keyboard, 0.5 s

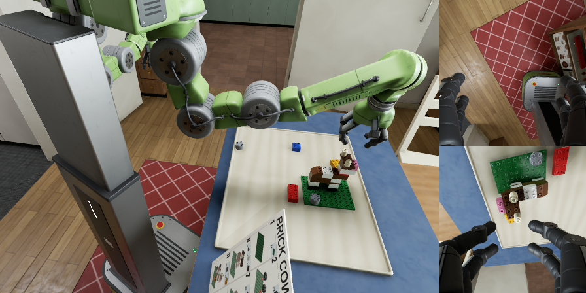R 407 484 613, 7 96 29, -96 -1 29, 44, tips 18 -30 146, 18 30 146, -18 29 147, -18 -30 146. L -309 583 1279, 0 100 0, 81 0 -58, 126, tips 18 74 147, 18 -74 147, -18 -74 147, -18 74 147. Base. Camera 1580, 1 65 76, 100 -1 0

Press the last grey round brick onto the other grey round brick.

R> a3 f9 w109 e14
